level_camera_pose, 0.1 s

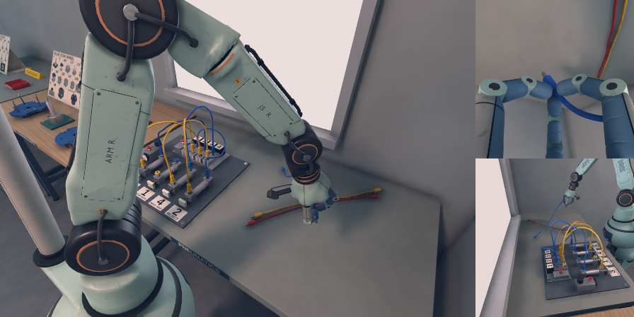R 202 511 446, 33 94 12, 40 -25 88, 8, tips 0 -12 130, 11 5 133, -10 5 132. Base. Camera 693, 0 60 80, 100 1 0
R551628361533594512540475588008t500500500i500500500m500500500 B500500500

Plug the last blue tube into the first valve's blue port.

R547621366543588519544461581000t500504498i489495492m510494492
